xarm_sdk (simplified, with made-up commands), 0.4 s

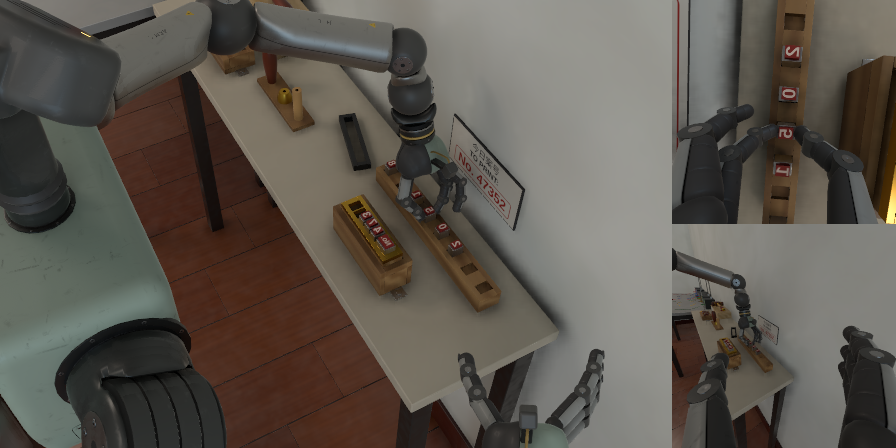R 493 -276 1142, 63 77 -7, 77 -61 20, 126, tips 0 -75 145, 23 74 147, 0 74 147, -23 74 147. L 653 178 877, 4 -32 -95, -100 -2 -4, 17, tips 0 20 146, 23 -42 147, 0 -14 148, -23 -42 147. Base. Camera 82 -603 1989, 28 57 -77, 89 -45 -1
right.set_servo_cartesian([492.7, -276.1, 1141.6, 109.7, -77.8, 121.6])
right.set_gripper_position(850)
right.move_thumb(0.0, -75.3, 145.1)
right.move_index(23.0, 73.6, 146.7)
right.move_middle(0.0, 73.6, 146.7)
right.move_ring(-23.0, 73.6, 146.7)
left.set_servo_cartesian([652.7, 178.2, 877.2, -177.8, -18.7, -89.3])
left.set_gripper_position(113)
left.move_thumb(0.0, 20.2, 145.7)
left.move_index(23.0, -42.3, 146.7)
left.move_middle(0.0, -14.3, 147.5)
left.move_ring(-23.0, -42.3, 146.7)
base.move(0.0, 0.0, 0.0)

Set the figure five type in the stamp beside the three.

right.set_servo_cartesian([492.6, -275.9, 1141.7, 109.4, -77.7, 121.8])
left.set_servo_cartesian([645.6, 180.1, 924.2, -176.6, -20.4, -89.7])
left.set_gripper_position(12)
left.move_thumb(0.0, 11.6, 142.8)
left.move_index(23.0, -42.6, 146.7)
left.move_middle(0.0, 0.5, 141.2)
left.move_ring(-23.0, -42.6, 146.7)
base.move(-0.1, 0.0, 0.0)
